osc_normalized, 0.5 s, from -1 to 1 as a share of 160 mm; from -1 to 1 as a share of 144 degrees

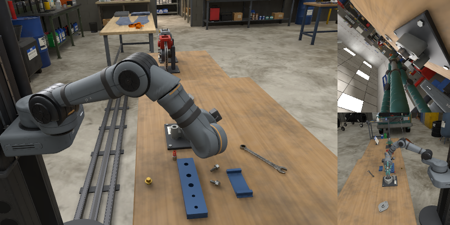R 570 -3 97, 0 97 -25, 0 -25 -97, 15. Base. Camera 438 -808 525, 6 89 -46, 100 -8 -3

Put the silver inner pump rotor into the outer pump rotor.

[0.001, 0.001, -0.079, 0.000, 0.000, 0.000, 0.89, 0.000, 0.000, 0.000]
